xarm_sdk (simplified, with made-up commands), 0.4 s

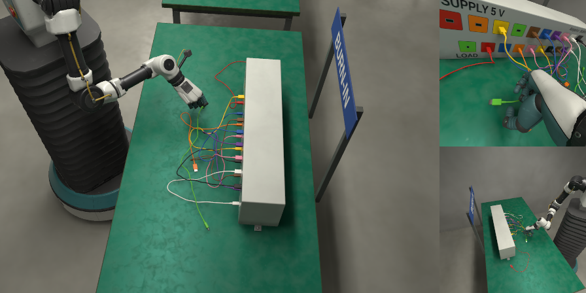R 353 -425 54, 29 4 -96, 13 -99 0, 18, tips 17 24 107, 17 70 108, 6 43 74, -10 40 66, -21 39 60. Base. Camera -326 -1326 1344, 38 43 -82, 77 -63 3
arm.set_servo_cartesian([352.7, -425.3, 54.0, -180.0, -16.7, 7.6])
arm.set_gripper_position(158)
arm.move_thumb(17.1, 23.9, 106.6)
arm.move_index(17.0, 70.0, 107.8)
arm.move_middle(6.1, 43.5, 74.5)
arm.move_ring(-9.9, 40.5, 65.9)
arm.move_little(-21.0, 39.5, 59.7)
base.move(0.0, 0.0, 0.0)

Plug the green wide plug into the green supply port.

arm.set_servo_cartesian([366.4, -427.6, 28.4, -179.9, -16.8, 21.3])
arm.set_gripper_position(146)
arm.move_thumb(17.1, 24.4, 106.6)
arm.move_index(17.0, 69.5, 108.1)
arm.move_middle(6.1, 43.5, 74.6)
arm.move_ring(-10.0, 40.6, 65.6)
arm.move_little(-20.7, 39.5, 59.7)
